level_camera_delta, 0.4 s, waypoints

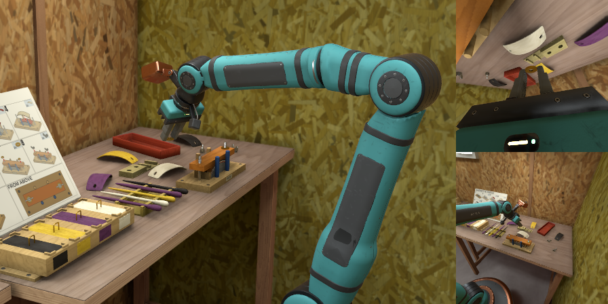R -145 472 1836, -35 82 45, -78 0 -62, 23. Camera 590, 1 27 96, 100 -3 0

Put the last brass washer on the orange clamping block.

R569506435499482500494
